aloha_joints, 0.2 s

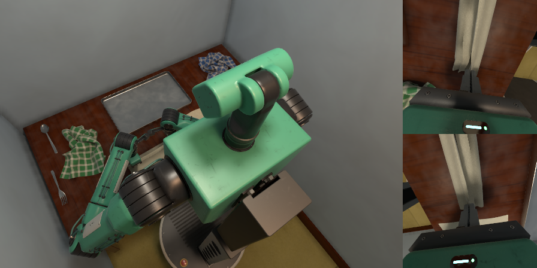R joints 11 5 -46 106 12 -110 -40, 399 -4 878, 0 0 -100, 100 0 0, 2. L joints 10 36 -41 119 34 -99 -41, 392 200 879, 0 -1 -100, -100 0 0, 2. Torso joints 808. Base. Camera -109 282 1996, 36 -34 -87, -57 -82 9
[0.174, 0.623, -0.718, 2.069, 0.596, -1.730, -0.710, 0.02, 0.200, 0.091, -0.806, 1.851, 0.216, -1.914, -0.702, 0.02, 0.808, 0.000, 0.000, 0.000]

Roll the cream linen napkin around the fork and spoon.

[0.206, 0.609, -0.716, 2.032, 0.607, -1.731, -0.727, 0.00, 0.230, 0.081, -0.793, 1.813, 0.230, -1.905, -0.716, 0.00, 0.808, 0.000, 0.000, 0.000]
